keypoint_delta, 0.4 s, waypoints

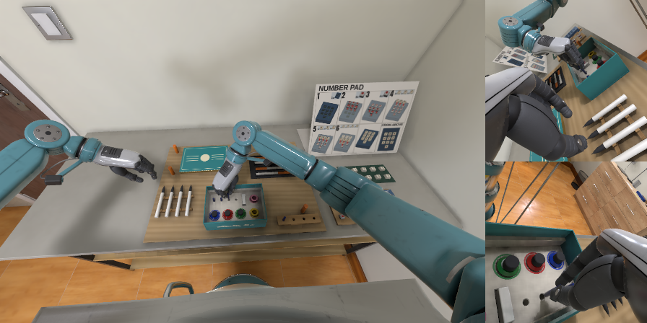R -50 510 269, 1 100 0, -73 1 -69, 0, tips 15 38 125, 16 55 126, 7 44 64. L -298 439 286, 20 98 3, -97 20 -13, 17, tips 15 -25 125, 15 -70 125, 6 -43 74. Base. Camera 1392, 0 78 62, 100 0 0

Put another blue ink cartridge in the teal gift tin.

R502507504501500498494499492t501509497i501490497m500500500 L500500500496501499504499501t500500499i500500500m500500500
